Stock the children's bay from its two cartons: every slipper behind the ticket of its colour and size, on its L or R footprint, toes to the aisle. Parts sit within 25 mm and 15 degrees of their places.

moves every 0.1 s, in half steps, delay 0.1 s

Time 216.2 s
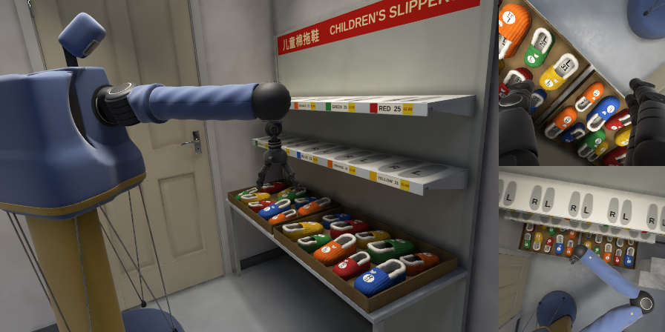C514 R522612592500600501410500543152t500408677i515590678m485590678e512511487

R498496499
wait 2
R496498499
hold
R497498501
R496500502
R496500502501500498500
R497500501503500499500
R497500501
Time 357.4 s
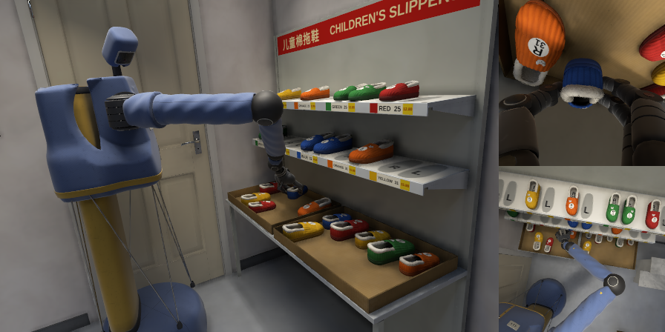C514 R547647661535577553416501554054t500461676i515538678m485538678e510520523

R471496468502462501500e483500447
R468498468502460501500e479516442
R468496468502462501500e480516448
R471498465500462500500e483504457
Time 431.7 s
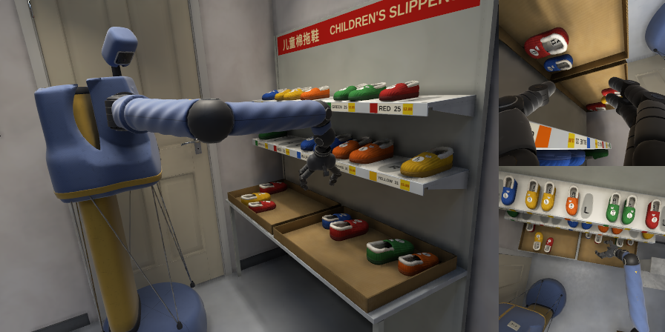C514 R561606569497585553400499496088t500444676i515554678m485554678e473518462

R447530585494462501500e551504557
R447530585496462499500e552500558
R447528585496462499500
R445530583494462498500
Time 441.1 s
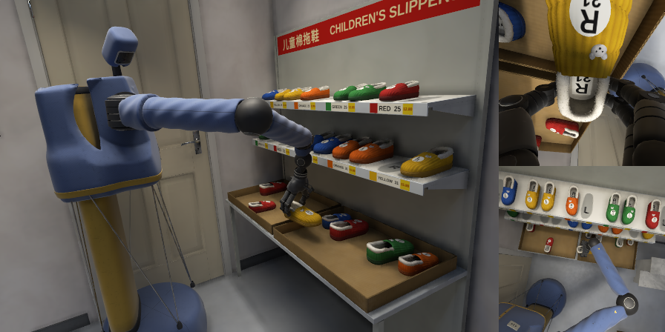C514 R543646595484596523416499445067t500455676i515546678m485544678e497522492

R526544452499520497500
R512574472499512497500
R502580489498506499500
R499570497
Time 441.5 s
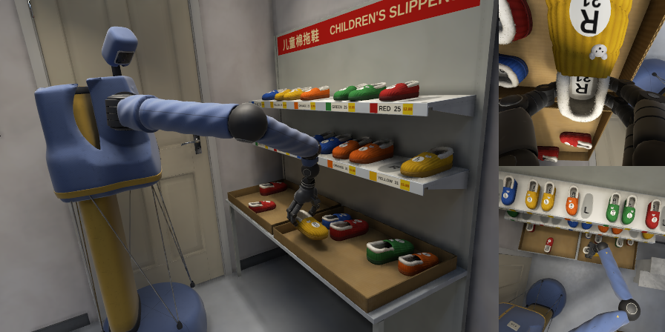C514 R549658586487596525410499457067t500455676i515546678m485544678e495529490

R497550501
R497530501
R499512502
hold
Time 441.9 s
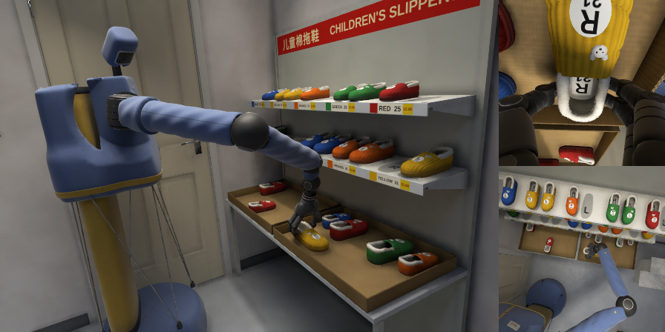C514 R549667585488596525410499457067t500456676i515546678m485545678e495533492

hold
R497504501500500500500t500509498i500492499m500492499
Rt500499500i500499500m500499500
Rt500498500i500501500m500501500
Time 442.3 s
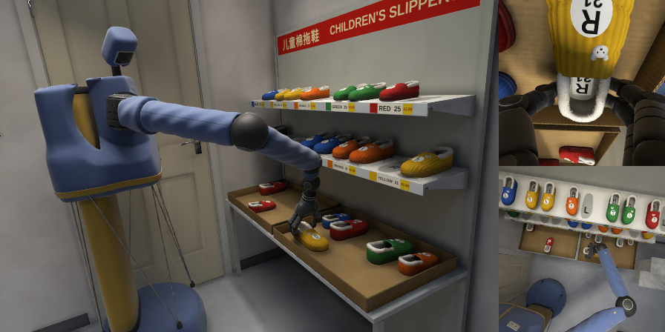C514 R549668586488596525410500457069t500455676i515547678m485546678e495533492

R497504501t500497500i500502500m500502500
Rt500497500i500504500m500504500
Rt500492500i500508500m500508500
Rt500485501i500516500m500514500
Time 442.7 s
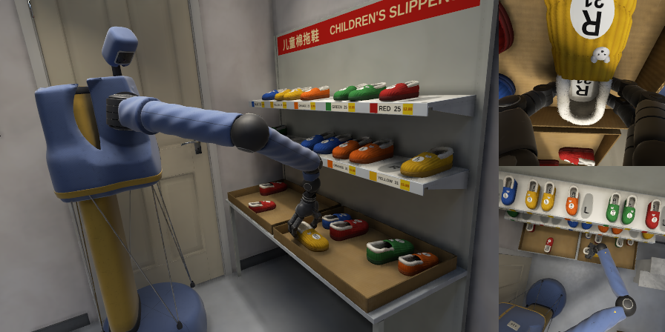C514 R549669585488596525410499457078t500450676i515551678m485550678e495533492

Ri500511500
Ri500506500
hold
hold
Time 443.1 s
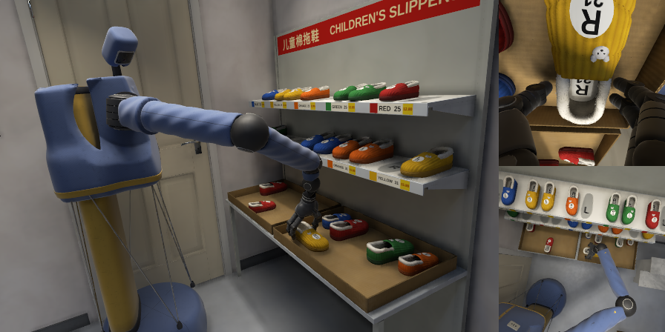C514 R549669586488596525410500457101t500438677i515562678m485561678e495533492

hold
R501494496503500502500
R505490486508500503500e494498488
R512486469515500506500e487498477
R520484453524502511500
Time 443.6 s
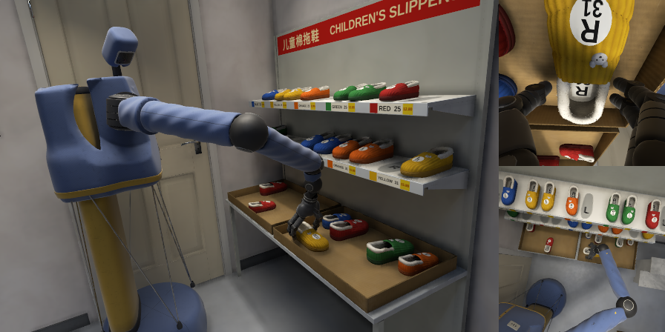C514 R550667582485594531410500457101t500438677i515562678m485561678e493532489

R526490440531502514500
R528504434533502515500
R528516439531500514500
R524522448528500512500
